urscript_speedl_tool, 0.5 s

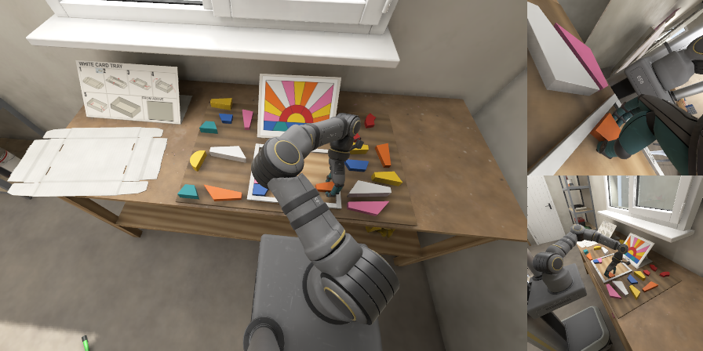R 225 660 345, -16 99 -1, 1 -1 -100, 34, tips 13 14 105, 18 61 106, 3 61 105. Base. Camera 692, 0 86 51, 100 0 0

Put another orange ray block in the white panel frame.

speedl(in_tool([-0.005, 0.000, -0.021, 0.00, 0.00, 0.00]), a=5)
rq_move(130)
set_thumb([0.000, 0.002, 0.000])
set_index([0.000, 0.005, 0.000])
set_middle([0.000, 0.006, 0.000])
set_base([0.000, 0.000, 0.000])
